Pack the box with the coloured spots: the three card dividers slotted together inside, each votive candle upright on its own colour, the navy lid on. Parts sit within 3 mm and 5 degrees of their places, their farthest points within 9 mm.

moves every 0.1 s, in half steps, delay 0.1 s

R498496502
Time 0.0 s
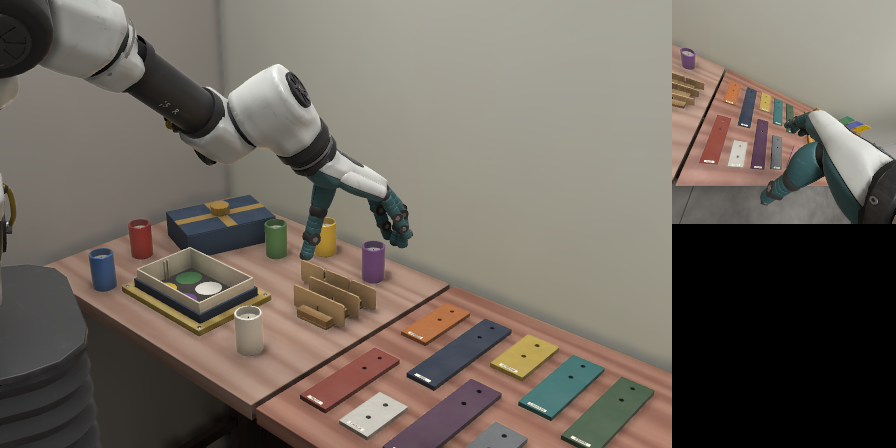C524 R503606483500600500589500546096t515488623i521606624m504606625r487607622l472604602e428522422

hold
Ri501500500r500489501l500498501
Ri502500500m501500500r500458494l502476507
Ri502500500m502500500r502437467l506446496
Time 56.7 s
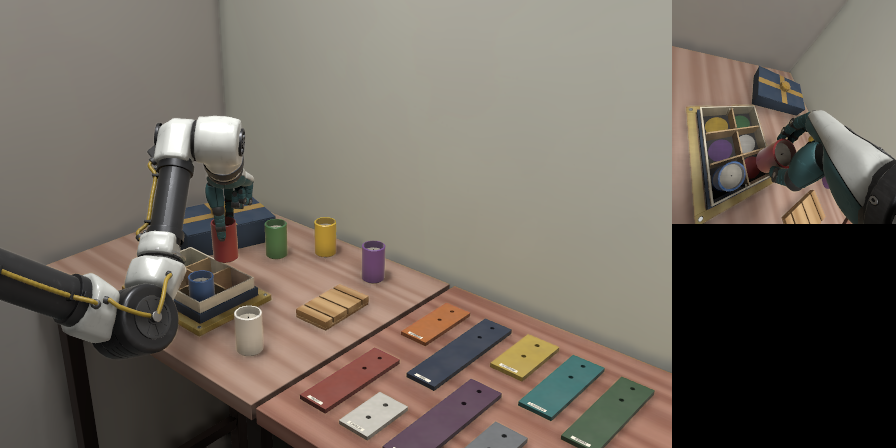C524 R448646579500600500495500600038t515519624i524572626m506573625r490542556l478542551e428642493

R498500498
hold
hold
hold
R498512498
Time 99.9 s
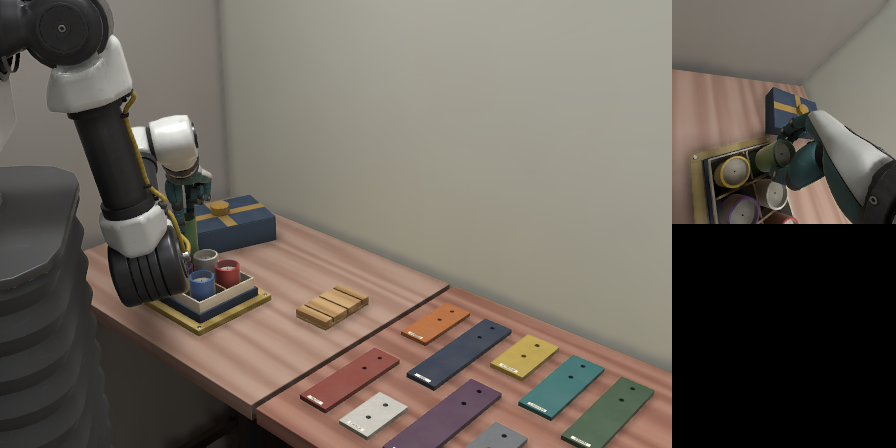C524 R426654598501600499495501600038t515520624i524572625m506573625r490543556l478542551e434623497

R498548500
R498532498
R498520498
hold
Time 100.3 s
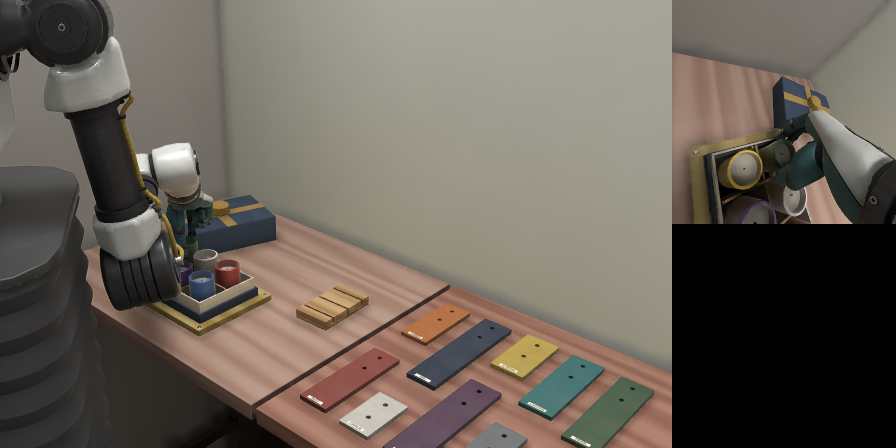C524 R426665598501600499495501600038t515520624i524572625m506573625r490543556l478542551e432623495

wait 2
Rt501511498i499495499m500495499
Rt500504500i500498500m500498500
Rt500499500i500501500m500501500
Rt500497500i500503500m500503500
Rt500495500i500505500m500505500
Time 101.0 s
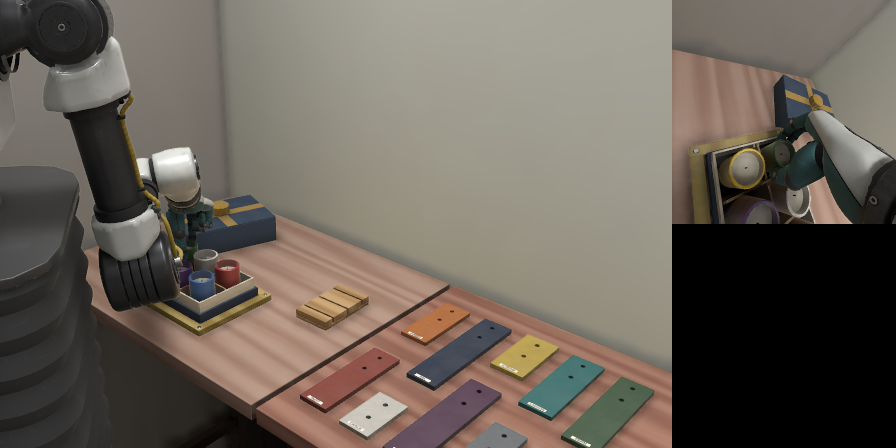C524 R426666598501600499495501600040t515518625i524573626m506574626r490543556l478542551e432623495

Rt500495500i500507500m500506500r500500503l500498504
Rt500497500i500504500m500504500r500499504l500499503
Ri499502500r500498507l501498506
Rl501500503
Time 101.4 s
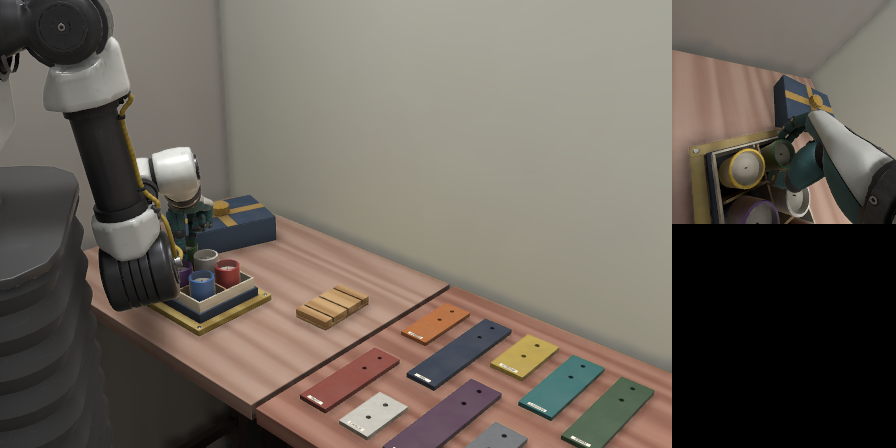C524 R426666598501600499495501600052t515513625i524580626m506580626r490542559l478540553e432623495

Rt500501500r500500503l500500503
Rr500500502l500500502
Rr500500502
hold
Rr500499501l501500501
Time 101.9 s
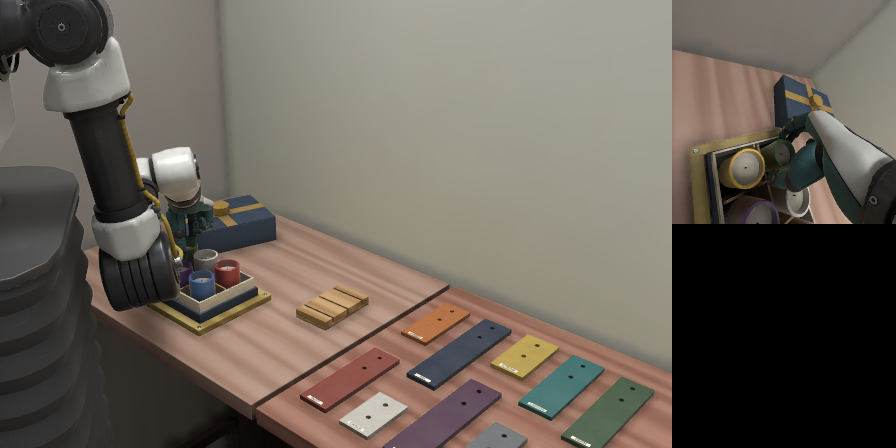C524 R426666598501600499495501600051t515514625i523580626m506580626r490541565l479540559e432623495

hold
R500488502
R500466504
R504448522502504500500t500501500i500499500m500498500
R509444551502512502500
R517456582500516500500
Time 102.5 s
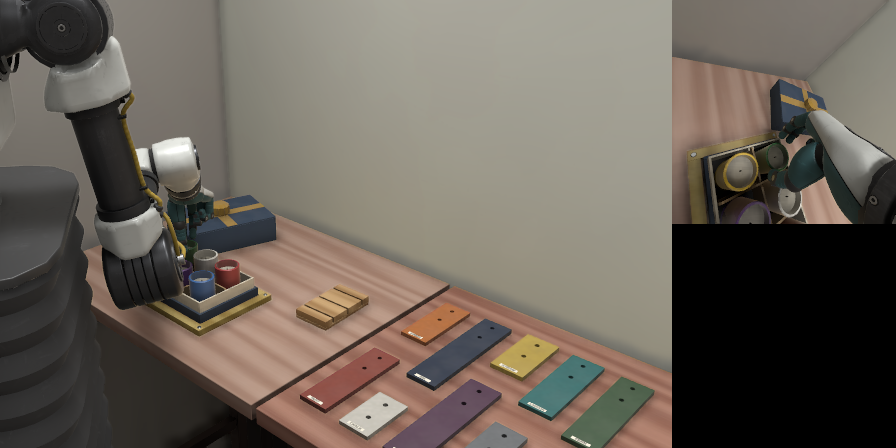C524 R426662599501600499495501600051t515514625i523580626m506580626r490540566l479540559e433623497

R521476600500520500500
R522490610500522500500
R522496612500522500500
R522496610500520498500
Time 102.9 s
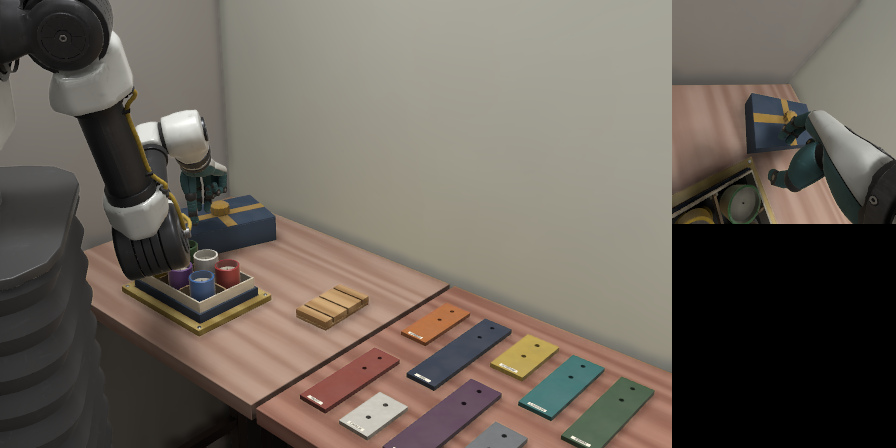C524 R430655616500600500507500600049t515515625i523579626m506578626r490540566l479540559e432621516

R522498608502520498500
R518502590502518498500
R511508561502514498500
R505510531
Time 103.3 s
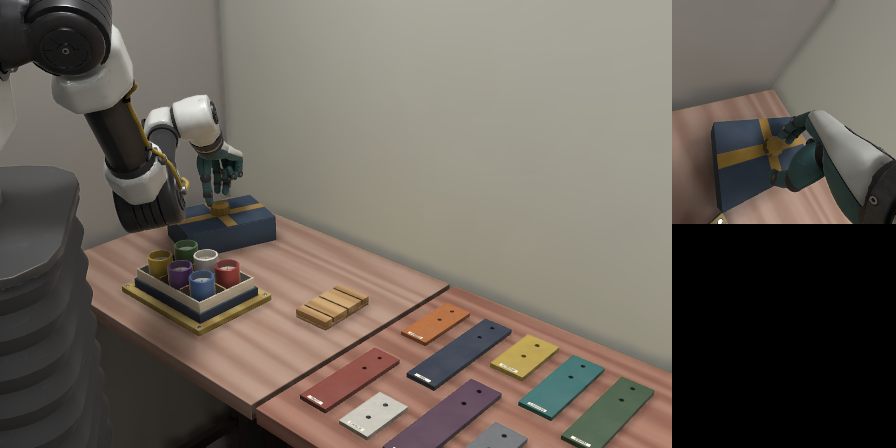C524 R435655639500600499522501598049t515515625i523579626m506578626r490540566l479540559e427613537

R501504510
hold
R498496496500500500500
hold
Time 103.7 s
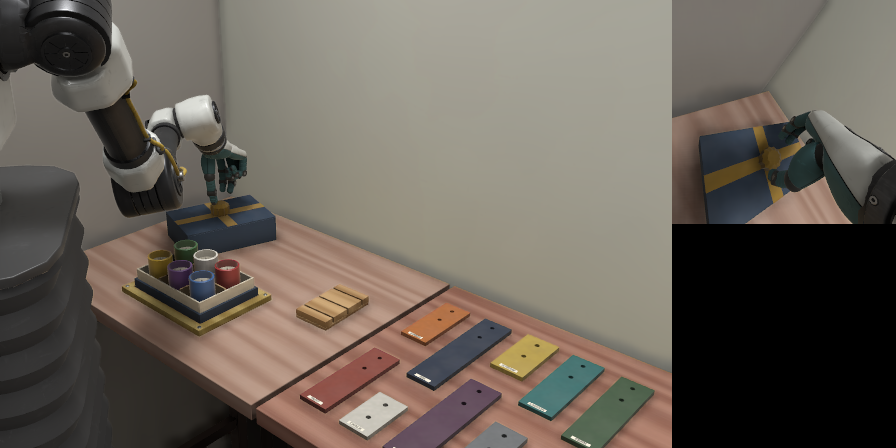C524 R436657646500600500526500597049t515515625i523579626m506578626r490540566l479540559e425610542

hold
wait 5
R496510496
R494526495
R494536495
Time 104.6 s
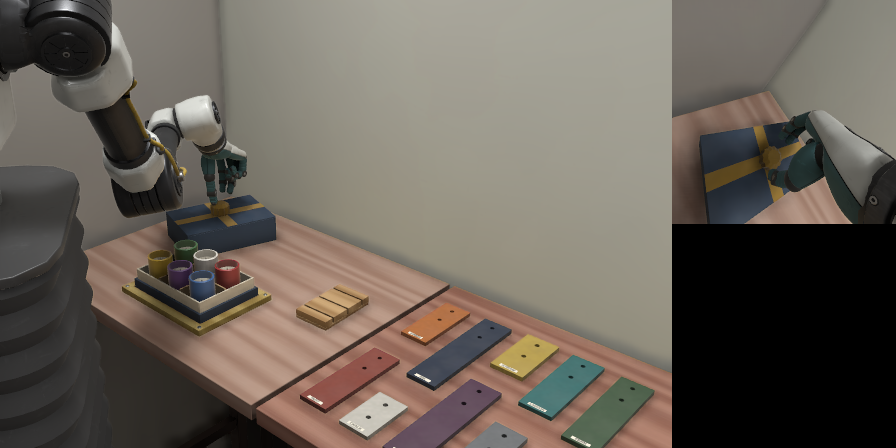C524 R436658645500600500526500597049t515515625i523579626m506578626r490540566l479540559e425610541

R496530498t500505500i500495500m500494500
R498520498
Rt500505500i500495500m500494500
R500498498t500505500i500494500m500494500
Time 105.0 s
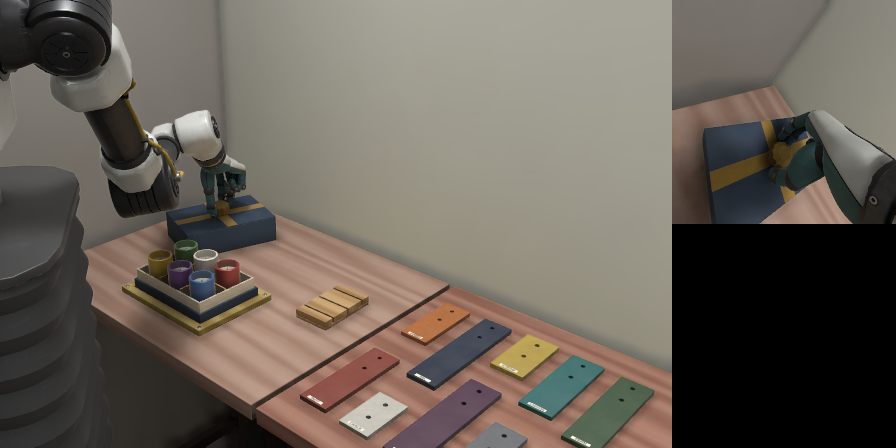C524 R435665645500600499526500597042t515518625i523575626m506574626r490540566l479540559e424610542

Rt500504500i500494500m500494500
Rt500505500i500494500m500497500
Rt500500499i500494500m500499499
Rt500508498i500497499m500495498
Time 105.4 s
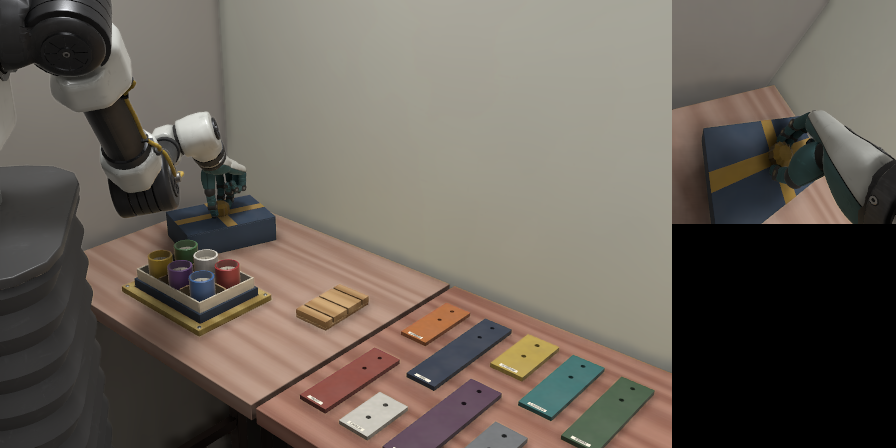C524 R435665645500600500526500597033t515521625i524569626m506569626r490540566l479540559e424610542

Rt501519495i499493497m500490496r500501498l500500498
R498494498t502523494i499491497m500489496r500500497
R498482498r500500497l500500497
R498460498r500500497
R498432498t502522495i498490498r500500497l501501498
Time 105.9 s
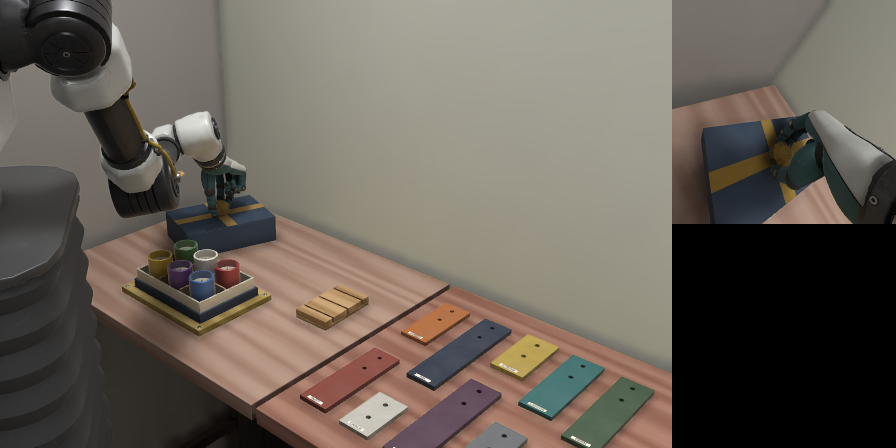C524 R435665645500600500526500597031t515523624i524568625m507568625r490540563l479540557e424610541

R498402498t502524494i498489497m499488496r500500497l501501498
R499398492500492500500t502526492i498488496m499487495r500500497l500501498
R498414482500478500500t503529491i498486496m499485495l500500498
R497446470500468500500r500501497l500500498
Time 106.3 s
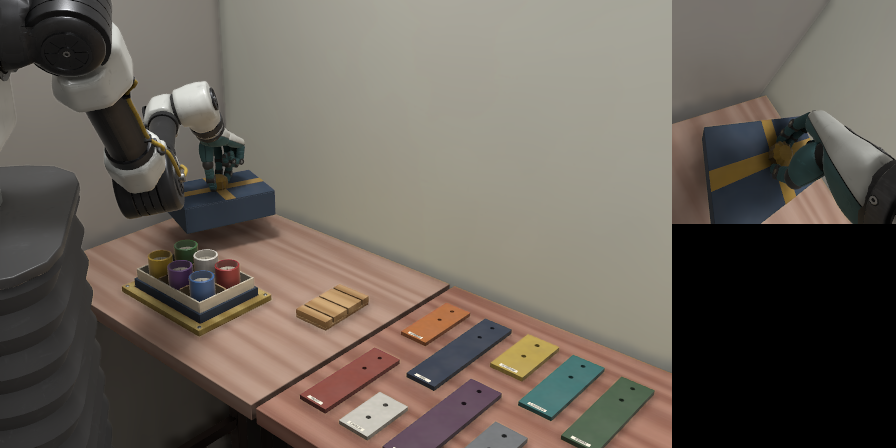C524 R435648644500600500524500597030t515523624i524568625m506568625r490540560l479541554e426610541

R497472468500462500500l500501498
R497492466500462500500t502529491
R497496466500462500500r499501499l500501499
R495496465500460502500
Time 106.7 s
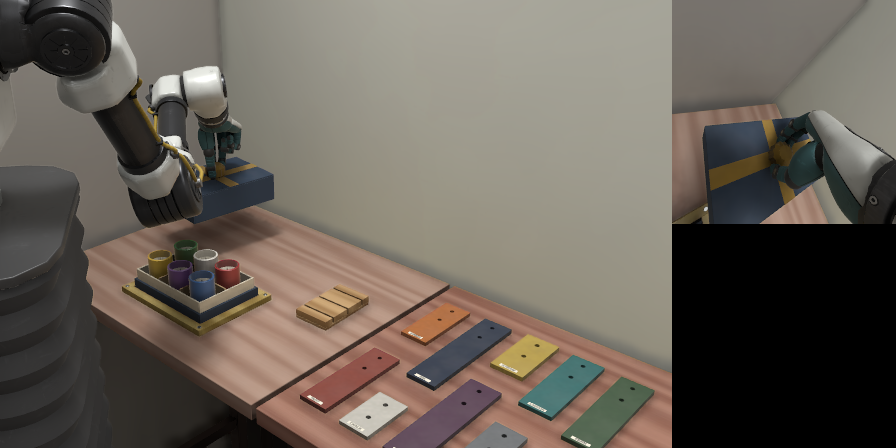C524 R435641638501600500500500600030t516523624i523568625m506568626r490541557l478542552e434612536

R495494465500460502500
R497494466500460500500r500502499
R497496466500460500500
R497496464500460500500
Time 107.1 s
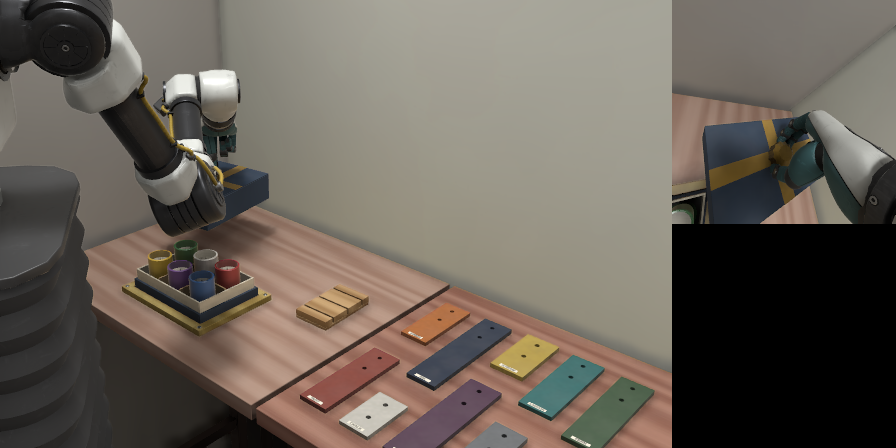C524 R435641632500600500472500596030t515523624i523568625m506568626r490542556l478542551e443612531

R497496464500460500500
R495494463500462500500
R495496461500462502500
R496496457500460502500
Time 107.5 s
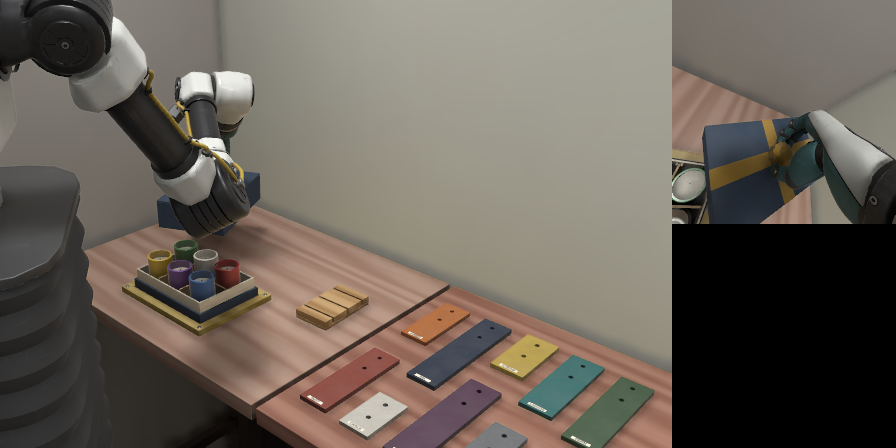C524 R434641624501600501445500584030t515523624i523568625m506568626r490543556l478542551e452610527

R496496453498460500500
R496494453500460500500
R496496453500462500500
R496496453500462500500
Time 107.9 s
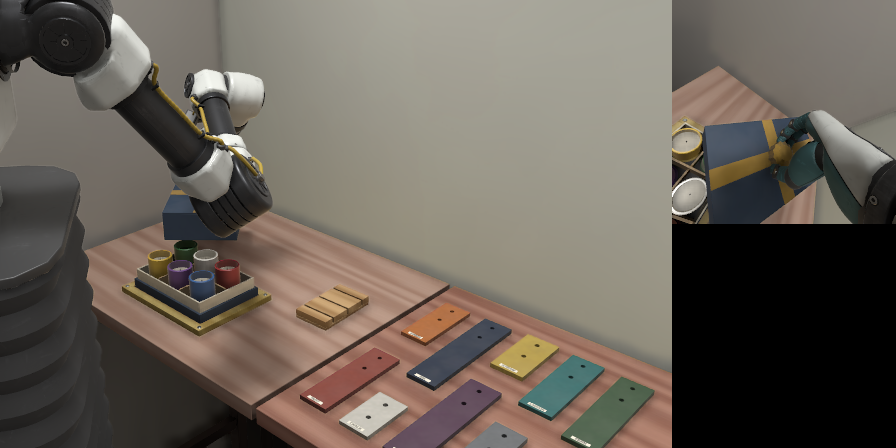C524 R434641615500600501424500565030t515523624i523568625m506568626r490543556l478542551e461607523

R496496451498460500500
R496496451498460500500
R495496445500462500500
R493496439500462502500t501529491
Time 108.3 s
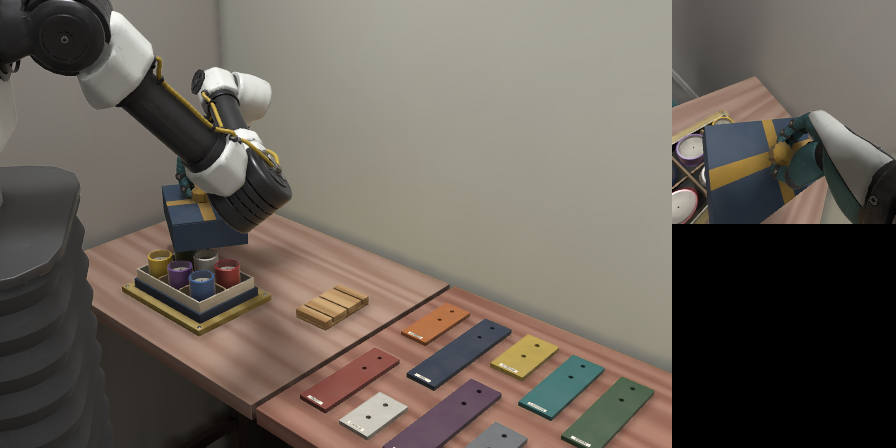C524 R434641606500600500409500541030t515523624i523568625m506568626r490543556l478542551e467604520

R494496431500460502500
R495496427498460500500
R495496427498462500500
R494500437500468500500
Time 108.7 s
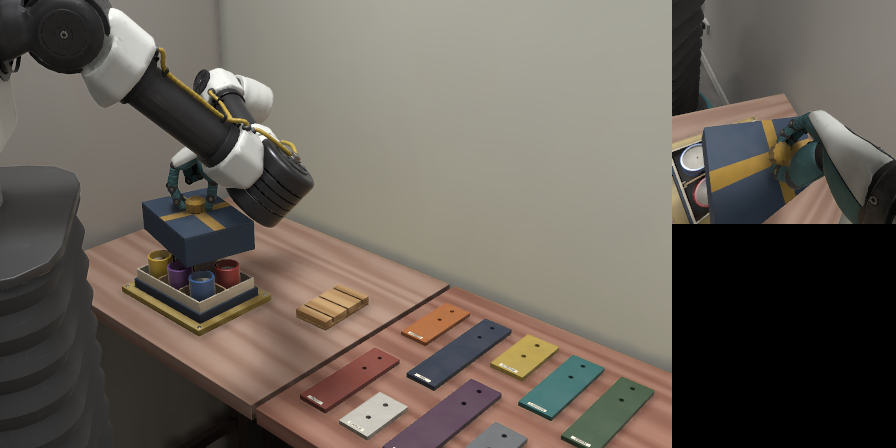C524 R433641592500600501401500514030t515523624i523568625m506568626r490543556l478542551e475599515

R494506455500476500500
R496508474498486500500
hold
hold
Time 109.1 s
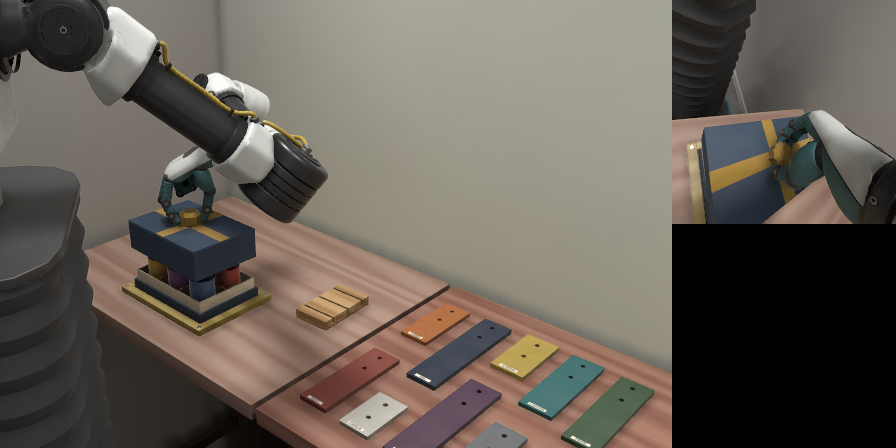C524 R432643582500600500400500496030t515523624i523568625m506568626r490543556l478542551e479596511

hold
hold
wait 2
R496498502
hold
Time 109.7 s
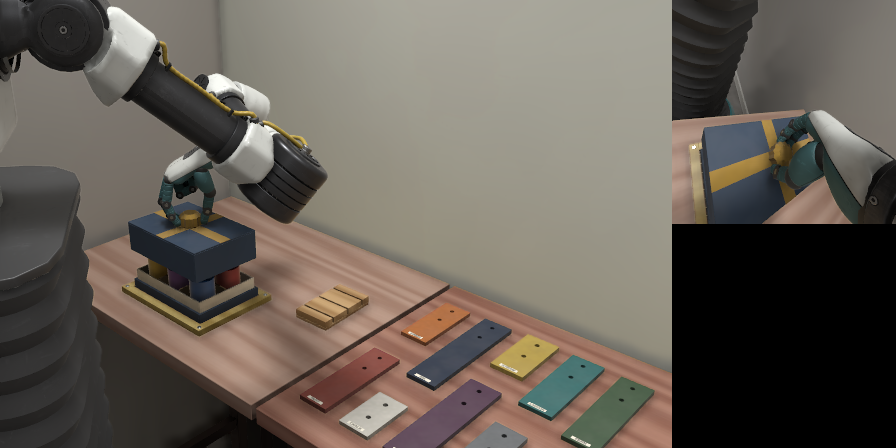C524 R433643582500600500400500496030t515523624i523568625m506568626r490543556l478542551e479596511

hold
hold
R498510498502500500500
R498526498504498500500
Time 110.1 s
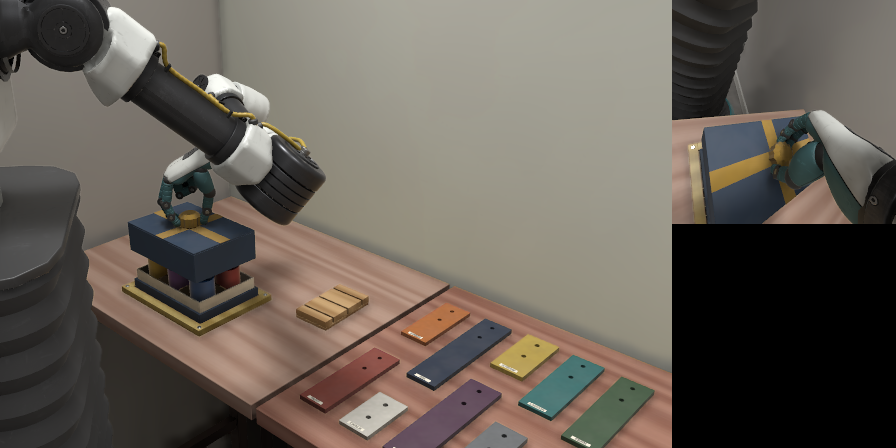C524 R432643582500600500400500496030t515523624i523568625m506568626r490543556l478542551e479596511

R498536498
R498536500
R498530500
R498520500
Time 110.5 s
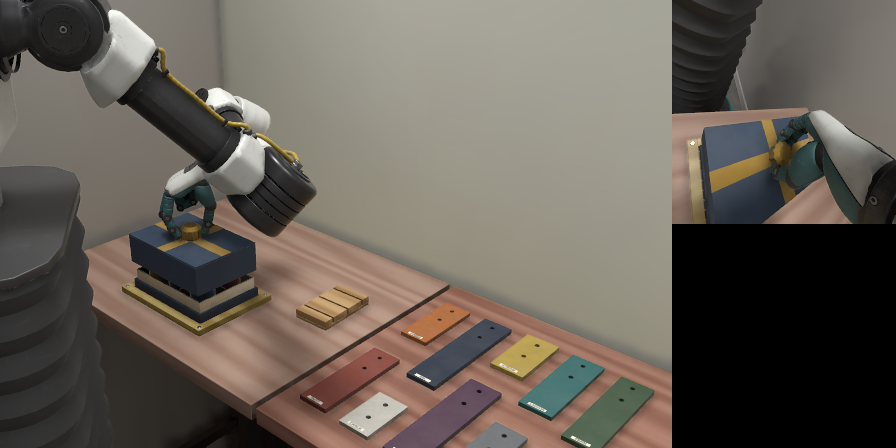C524 R432650582500600501400500495030t515523624i523568625m506568626r490543556l478542551e475601509

R498514500
R498512500
R498506500
hold
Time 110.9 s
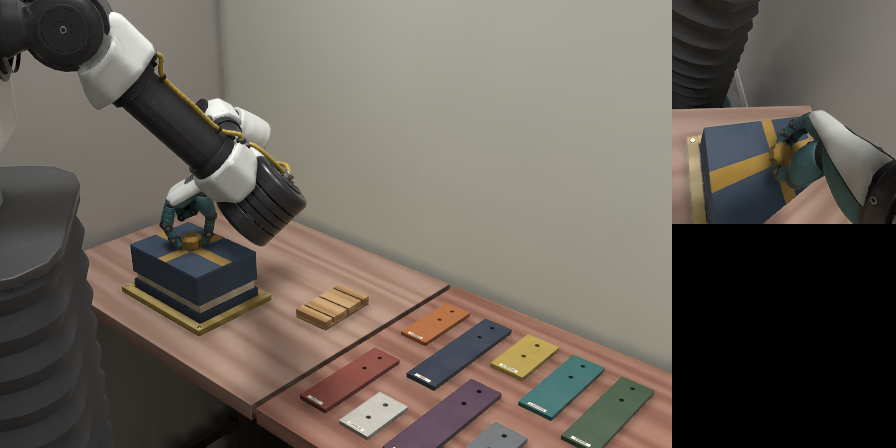C524 R432655582500600501400500495030t515523624i523568625m506568626r490543556l478542551e472603509

hold
R498504500
R498512500
R498514500
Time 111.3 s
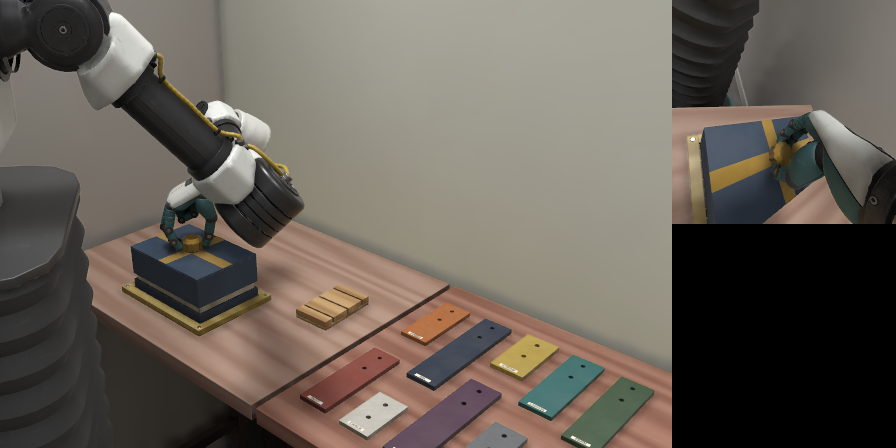C524 R432656582500600502400500495030t514523624i523568625m506568626r490543556l478542551e472604509

R498514500
R498514500
R498514500
R498510500
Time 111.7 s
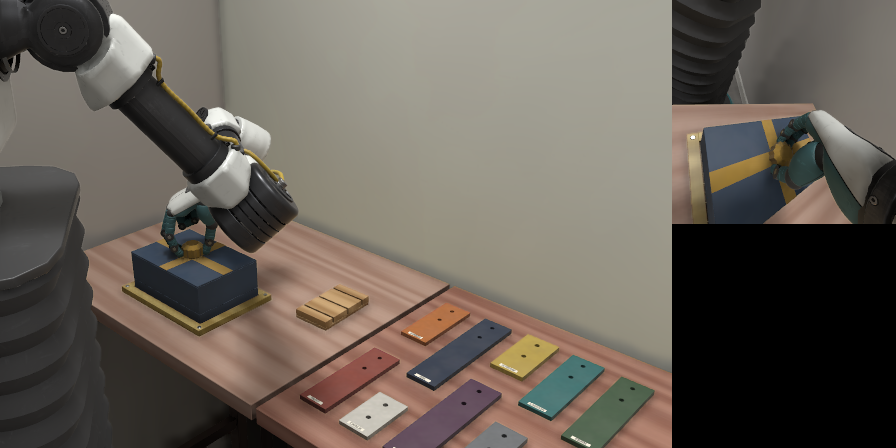C524 R432659582500600502400500495030t514523624i523568625m506568626r490543556l478542551e469606508

hold
hold
R498504500
R498500500t502522494i499490497m500489496
R498500500t500508499i500497499m500496499
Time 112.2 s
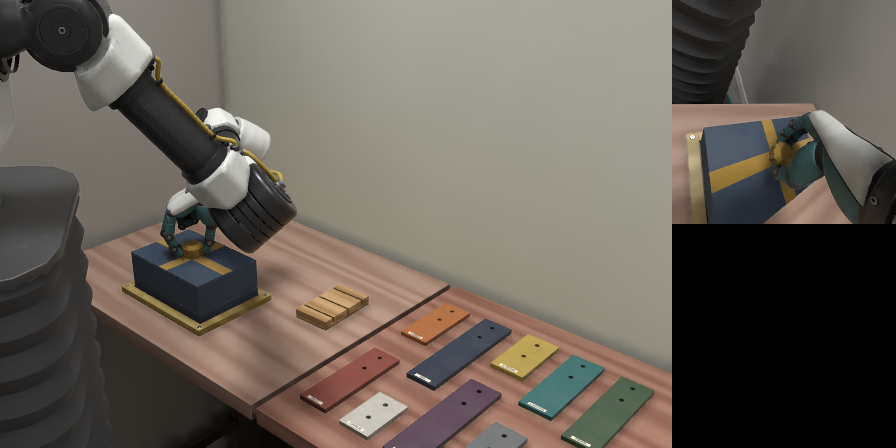C524 R432659582500600502400500495030t514523624i523568625m506568626r490543556l478542551e469606508

R498498500t500499500i500501500m500501500
Rt500497500i500503500m500503500
R498496500t500495500i500505500m500505500
R498484500t500493500i500509500m500509500r500498504l501498502
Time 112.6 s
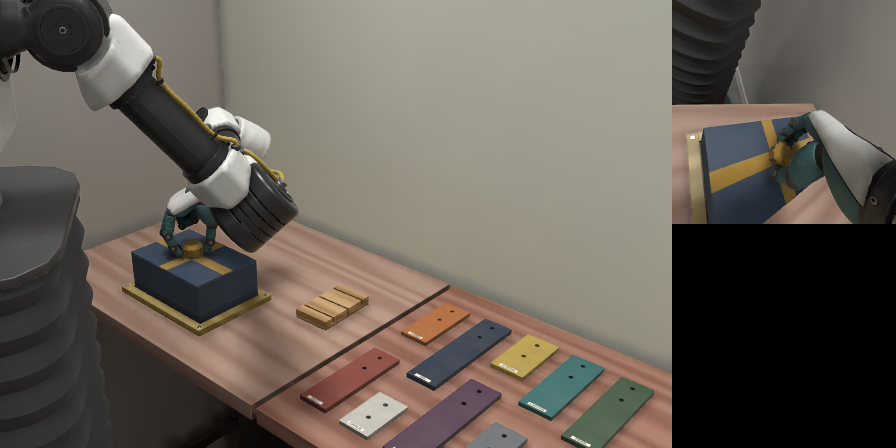C524 R432658582500600502400500495035t515520624i524570625m506571626r490543556l478542551e469606508

R498466500t500496500i500506500m500507500l500499503
R498440500m501503500r500498507l501498506
R498422500t501501500r500500504l500499504
R498414500r500500502
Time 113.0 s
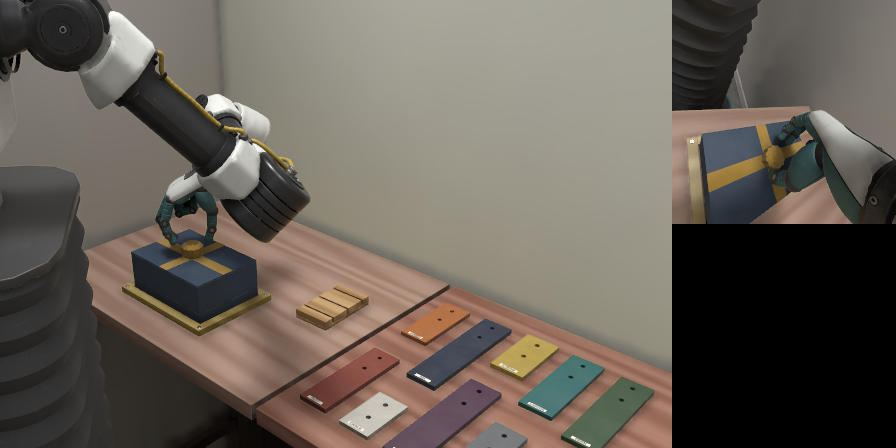C524 R432652582500600502400500495047t514515625i524577625m506578626r490541560l478540555e474602509

R498418498r500500502l500500502
R498436500
R498454500r500500502
R496476500r500500502l500500501
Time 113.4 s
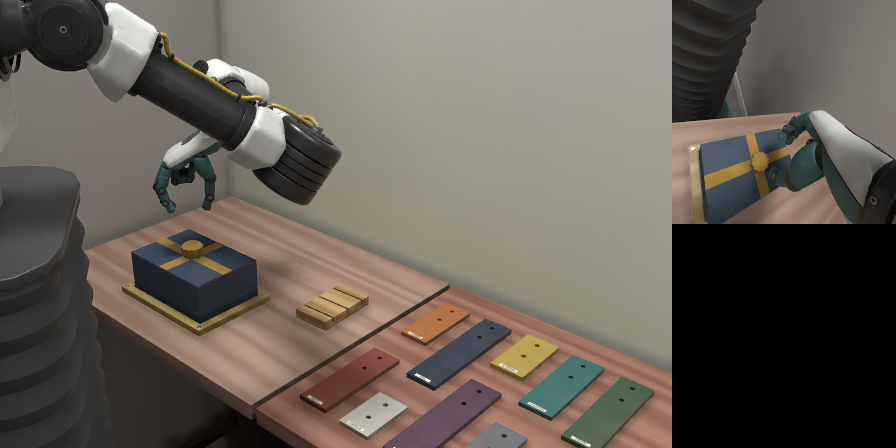C524 R432635582500600502400500495046t515516625i524577625m507578626r490541564l478539558e484589512

hold
R498498500r500499501
Rl501500501
hold
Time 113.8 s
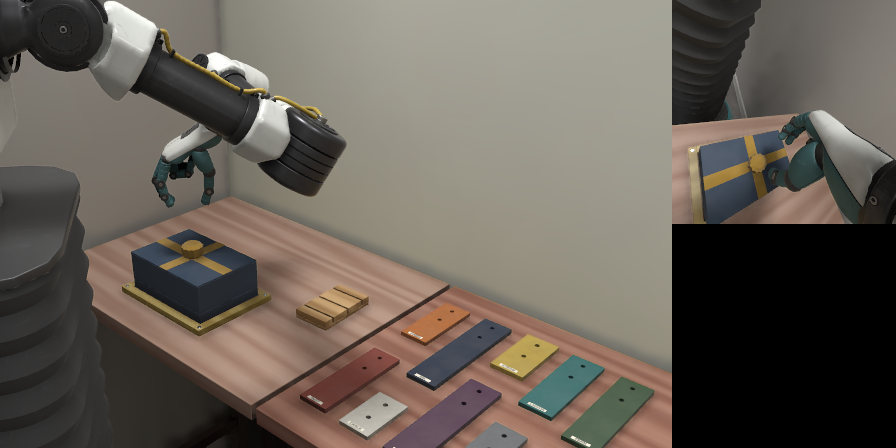C524 R432634582500600501400500495046t515516625i524577625m507578626r490541566l478539559e486587512

hold
hold
hold
hold
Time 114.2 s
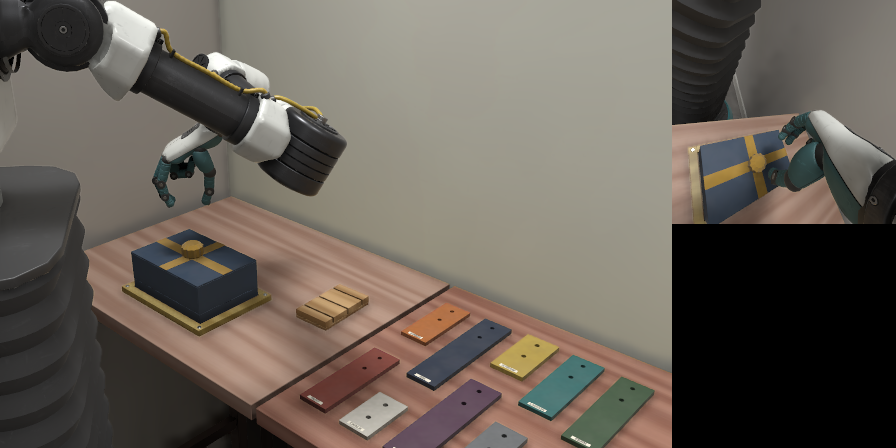C524 R432634582500600501400500495046t515516625i524577625m507578626r490540566l479539560e486586512

done
